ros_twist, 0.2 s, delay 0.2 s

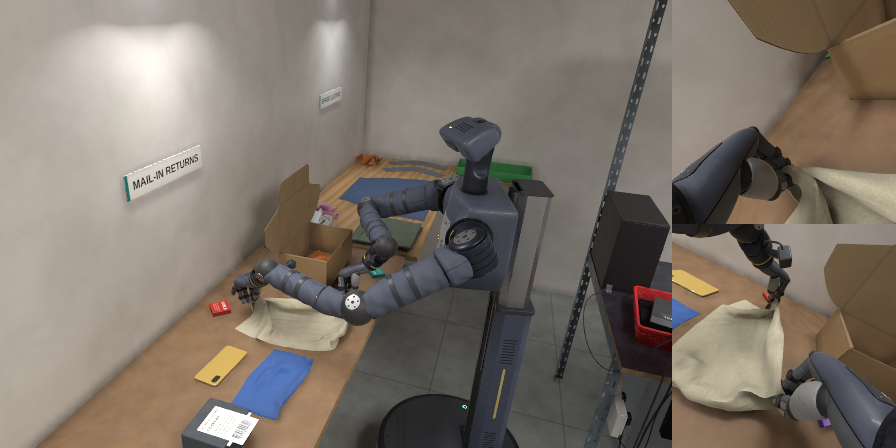R 406 4 862, 7 23 -97, 96 -29 0, 0, tips 18 41 125, 23 52 126, 7 46 125, -13 47 122, -28 49 109. L 720 41 850, 12 -12 -98, -71 68 -17, 0, tips 15 -38 125, 22 -50 125, 5 -46 125, -12 -47 122, -28 -88 110. Base. Camera 305 1367 1742, 10 -91 -41, -99 -12 3

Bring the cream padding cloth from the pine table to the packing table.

right_twist: {linear: {x: -0.001, y: -0.018, z: -0.018}, angular: {x: -0.04, y: 0.01, z: -0.02}}
right_gripper: {position: 0.000}
right_thumb: {thumb_x: 0.000, thumb_y: 0.000, thumb_z: 0.000}
right_index: {index_x: 0.000, index_y: 0.000, index_z: 0.000}
right_middle: {middle_x: 0.000, middle_y: 0.000, middle_z: 0.000}
right_ring: {ring_x: 0.000, ring_y: 0.000, ring_z: 0.000}
right_little: {little_x: 0.000, little_y: 0.000, little_z: 0.000}
left_twist: {linear: {x: -0.001, y: -0.020, z: -0.014}, angular: {x: 0.00, y: 0.00, z: 0.05}}
left_gripper: {position: 0.000}
left_thumb: {thumb_x: 0.000, thumb_y: 0.000, thumb_z: 0.000}
left_index: {index_x: 0.000, index_y: 0.000, index_z: 0.000}
left_middle: {middle_x: 0.000, middle_y: 0.000, middle_z: 0.000}
left_ring: {ring_x: 0.000, ring_y: 0.000, ring_z: 0.000}
left_little: {little_x: 0.000, little_y: 0.000, little_z: 0.000}
cmd_vel: {linear: {x: 0.000, y: 0.000}, angular: {z: 0.00}}
